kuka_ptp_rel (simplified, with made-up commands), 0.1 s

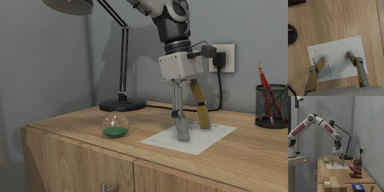R joints -19 42 86 -14 48 71, 612 146 878, 15 -14 -98, -68 -73 0, 90. Camera 453 -524 1090, 6 98 -19, 100 -7 -5

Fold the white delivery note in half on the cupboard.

PTP_REL {A1 -0.05, A2 -0.18, A3 0.30, A4 -0.03, A5 -0.29, A6 0.08}
GRIP(80.3)
